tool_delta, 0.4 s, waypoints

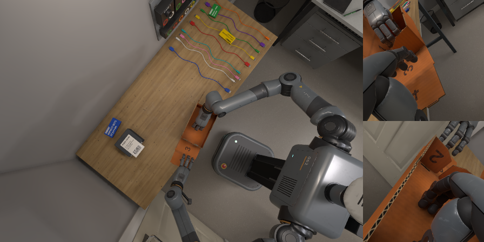R 120 1228 96, -7 100 3, -45 -1 -89, 55, tips 16 10 124, 27 81 124, 6 83 125, -16 83 121. L 17 1221 -188, -1 100 8, -40 7 -91, 96, tips 17 37 107, 32 -130 106, 6 -131 107, -21 -131 104. Base. Camera 2068, 0 100 8, 100 0 0

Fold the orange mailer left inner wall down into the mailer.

R501498511500501500502t502501500i500505500m500501500r500500500 L524592507503503494500t500500500i500501500m500501500r500500500
